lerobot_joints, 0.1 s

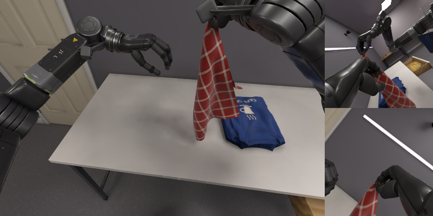R joints 85 41 -47 124 32 -94 55, 502 -162 1365, 67 2 -74, 74 2 67, 0, tips 16 48 121, 21 58 125, 4 56 124, -12 53 122, -28 55 109. L joints 80 25 -60 71 -42 70 118, 487 -24 1248, -13 -63 -77, 16 75 -64, 24, tips 15 -27 124, 21 -66 125, 4 -67 125, -12 -67 122, -28 -69 109. Torso joints 390. Base. Head -3 45. Camera 75 -5 1485, 71 -4 -71, -5 -100 0
{"right_j1.pos": 85.1, "right_j2.pos": 41.0, "right_j3.pos": -46.7, "right_j4.pos": 124.3, "right_j5.pos": 32.4, "right_j6.pos": -93.7, "right_j7.pos": 55.3, "right_grip.pos": 0, "right_thumb_x.pos": 15.5, "right_thumb_y.pos": 47.5, "right_thumb_z.pos": 120.8, "right_index_x.pos": 20.5, "right_index_y.pos": 58.2, "right_index_z.pos": 124.8, "right_middle_x.pos": 3.8, "right_middle_y.pos": 56.1, "right_middle_z.pos": 123.9, "right_ring_x.pos": -12.2, "right_ring_y.pos": 53.4, "right_ring_z.pos": 121.5, "right_little_x.pos": -27.6, "right_little_y.pos": 55.3, "right_little_z.pos": 109.4, "left_j1.pos": 80.1, "left_j2.pos": 24.6, "left_j3.pos": -59.6, "left_j4.pos": 70.7, "left_j5.pos": -41.9, "left_j6.pos": 69.6, "left_j7.pos": 118.5, "left_grip.pos": 25, "left_thumb_x.pos": 15.1, "left_thumb_y.pos": -27.2, "left_thumb_z.pos": 124.3, "left_index_x.pos": 21.4, "left_index_y.pos": -66.0, "left_index_z.pos": 125.1, "left_middle_x.pos": 4.0, "left_middle_y.pos": -66.6, "left_middle_z.pos": 125.0, "left_ring_x.pos": -12.4, "left_ring_y.pos": -66.7, "left_ring_z.pos": 121.6, "left_little_x.pos": -27.8, "left_little_y.pos": -68.6, "left_little_z.pos": 109.3, "t1.pos": 389.9, "forward.pos": 0.0, "left.pos": 0.0, "turn_left.pos": 0.0, "pan.pos": -2.9, "tilt.pos": 44.7}

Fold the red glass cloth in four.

{"right_j1.pos": 85.3, "right_j2.pos": 41.0, "right_j3.pos": -46.5, "right_j4.pos": 124.2, "right_j5.pos": 32.7, "right_j6.pos": -93.8, "right_j7.pos": 55.1, "right_grip.pos": 0, "right_thumb_x.pos": 16.9, "right_thumb_y.pos": 54.1, "right_thumb_z.pos": 118.3, "right_index_x.pos": 20.4, "right_index_y.pos": 50.1, "right_index_z.pos": 121.5, "right_middle_x.pos": 4.0, "right_middle_y.pos": 54.4, "right_middle_z.pos": 123.0, "right_ring_x.pos": -12.2, "right_ring_y.pos": 53.3, "right_ring_z.pos": 121.5, "right_little_x.pos": -27.6, "right_little_y.pos": 55.3, "right_little_z.pos": 109.4, "left_j1.pos": 79.3, "left_j2.pos": 24.6, "left_j3.pos": -59.8, "left_j4.pos": 70.9, "left_j5.pos": -42.1, "left_j6.pos": 69.4, "left_j7.pos": 117.8, "left_grip.pos": 32, "left_thumb_x.pos": 15.1, "left_thumb_y.pos": -22.4, "left_thumb_z.pos": 124.4, "left_index_x.pos": 21.4, "left_index_y.pos": -70.9, "left_index_z.pos": 125.1, "left_middle_x.pos": 4.0, "left_middle_y.pos": -70.9, "left_middle_z.pos": 125.0, "left_ring_x.pos": -12.4, "left_ring_y.pos": -71.6, "left_ring_z.pos": 121.6, "left_little_x.pos": -27.8, "left_little_y.pos": -73.5, "left_little_z.pos": 109.4, "t1.pos": 389.9, "forward.pos": 0.0, "left.pos": 0.0, "turn_left.pos": 0.0, "pan.pos": -2.9, "tilt.pos": 44.8}
